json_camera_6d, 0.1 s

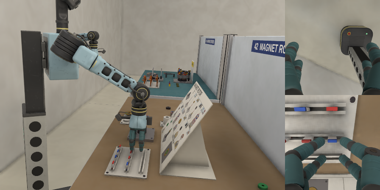R -21 202 994, -5 97 23, 9 -23 97, 24, tips 19 -20 131, 19 20 131, -19 20 131, -19 -20 131. L -355 -200 1788, -5 97 23, 43 23 -87, 112, tips 19 66 131, 19 -66 131, -19 -66 131, -19 66 131. Base. Camera 1314, 5 -97 -23
{"right": {"position": [-0.021, 0.202, 0.994], "rotation": [-0.994, -0.070, 0.079, 0.093, -0.227, 0.969], "gripper": 0.024, "thumb": [0.019, -0.020, 0.131], "index": [0.019, 0.020, 0.131], "middle": [-0.019, 0.020, 0.131], "ring": [-0.019, -0.020, 0.131]}, "left": {"position": [-0.355, -0.200, 1.788], "rotation": [0.900, -0.058, 0.432, 0.433, 0.232, -0.871], "gripper": 0.112, "thumb": [0.019, 0.066, 0.131], "index": [0.019, -0.066, 0.131], "middle": [-0.019, -0.066, 0.131], "ring": [-0.019, 0.066, 0.131]}, "base": [0.000, 0.000, 0.000]}

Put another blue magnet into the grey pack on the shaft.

{"right": {"position": [-0.021, 0.206, 0.995], "rotation": [-0.994, -0.069, 0.078, 0.092, -0.227, 0.969], "gripper": 0.025, "thumb": [0.019, -0.021, 0.131], "index": [0.019, 0.020, 0.131], "middle": [-0.019, 0.020, 0.131], "ring": [-0.019, -0.020, 0.131]}, "left": {"position": [-0.355, -0.200, 1.788], "rotation": [0.900, -0.058, 0.432, 0.433, 0.232, -0.871], "gripper": 0.112, "thumb": [0.019, 0.066, 0.131], "index": [0.019, -0.066, 0.131], "middle": [-0.019, -0.066, 0.131], "ring": [-0.019, 0.066, 0.131]}, "base": [0.000, 0.000, 0.000]}
